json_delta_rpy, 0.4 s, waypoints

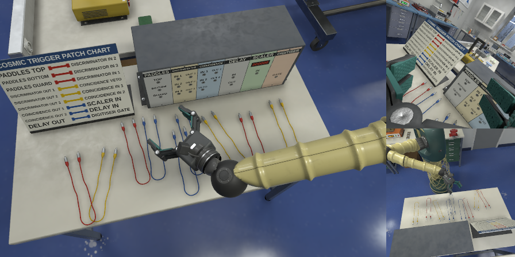R 872 -244 329, 97 3 -25, 8 -97 22, 112. Camera 594 -68 989, 31 -31 -90, -67 -74 2

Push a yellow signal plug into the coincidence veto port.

{"arm": {"position": {"x": -39.9, "y": -119.8, "z": -62.4}, "rotation": {"roll": 10.6, "pitch": 4.3, "yaw": -25.7}}}
